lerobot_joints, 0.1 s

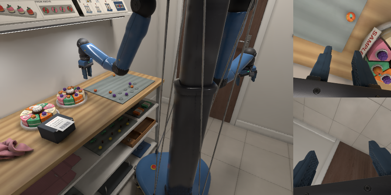R joints 54 -13 126 0 -92 -55, 281 -494 94, 21 -29 -93, 3 96 -29, 94. L joints 54 20 93 0 -110 13, 361 606 120, 3 5 -100, -92 39 -1, 38. Torso joints 711. Base. Camera -778 236 603, 86 -4 -51, -4 -100 0
{"right_j1.pos": 54.4, "right_j2.pos": -12.7, "right_j3.pos": 125.6, "right_j4.pos": 0.3, "right_j5.pos": -91.7, "right_j6.pos": -54.5, "right_grip.pos": 100, "left_j1.pos": 54.2, "left_j2.pos": 20.5, "left_j3.pos": 93.3, "left_j4.pos": -0.2, "left_j5.pos": -110.1, "left_j6.pos": 12.9, "left_grip.pos": 41, "t1.pos": 711.4, "forward.pos": 0.0, "left.pos": 0.0, "turn_left.pos": 0.0}

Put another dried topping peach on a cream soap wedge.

{"right_j1.pos": 54.4, "right_j2.pos": -12.7, "right_j3.pos": 125.6, "right_j4.pos": 0.3, "right_j5.pos": -91.7, "right_j6.pos": -54.5, "right_grip.pos": 100, "left_j1.pos": 47.4, "left_j2.pos": 22.1, "left_j3.pos": 88.4, "left_j4.pos": -0.1, "left_j5.pos": -107.2, "left_j6.pos": 19.7, "left_grip.pos": 41, "t1.pos": 711.4, "forward.pos": 0.1, "left.pos": -0.1, "turn_left.pos": 0.0}
